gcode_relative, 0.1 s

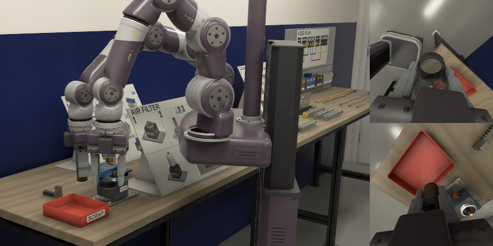R 416 156 125, -2 -2 -100, 41 -91 1, 28. L 302 326 161, -1 1 -100, 100 3 0, 53. Base. Camera 11 1606 595, 8 -97 -21, -100 -9 3

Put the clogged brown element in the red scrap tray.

T1 G91 G1 X2.9 Y7.7 Z-15.6 A0.0 B-0.2 C0.2 S20.2
T2 G91 G1 X0.0 Y0.0 Z0.0 A0.0 B0.0 C0.0 S47.0
